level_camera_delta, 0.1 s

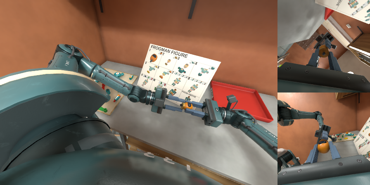R 215 370 295, -96 -8 26, 26 -1 97, 35. L 185 367 301, 96 7 -25, 19 -87 46, 32. Base. Head 47 44. Camera 527, 0 69 72, 100 0 0

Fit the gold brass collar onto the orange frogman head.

R500500500500500500465 L500500500500500500540 B500500500
